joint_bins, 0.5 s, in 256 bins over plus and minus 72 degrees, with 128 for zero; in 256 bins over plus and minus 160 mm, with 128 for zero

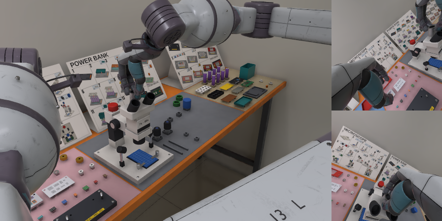R joints 116 15 -83 105 48 -103 94, 719 134 262, 6 -1 -100, 98 -20 6, 21, tips 20 38 153, 29 80 154, 5 79 154. L joints 97 75 -64 107 79 -60 12, 726 420 224, 0 0 -100, -94 33 0, 42, tips 21 -27 153, 30 -89 155, 6 -89 154. Torso joints 407. Base. Camera 129 645 608, 59 -66 -47, -75 -66 -2

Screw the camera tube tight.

128 146 129 133 145 181 54 51 127 127 128 128 129 128 128 129 128 128 128 128 128 128 128 128 90 128 128 128 128 128 128 128 128 128 128 128 128 128
